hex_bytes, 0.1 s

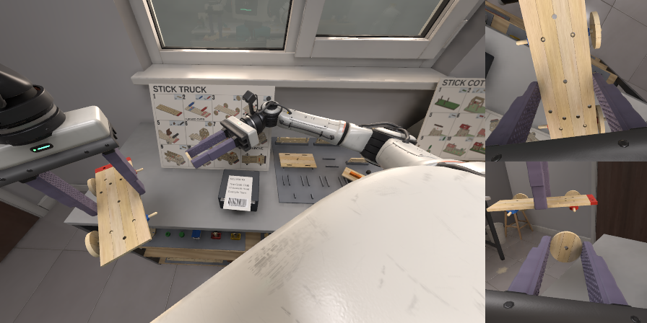R -128 314 290, -82 16 -55, -51 21 83, 43. L -246 283 156, 1 100 0, -84 0 -54, 72. Base. Head -33 49. Camera 499, 0 75 66, 100 0 0

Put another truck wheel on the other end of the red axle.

85182D8F480E888740BE980080080080080080084D800800800800800
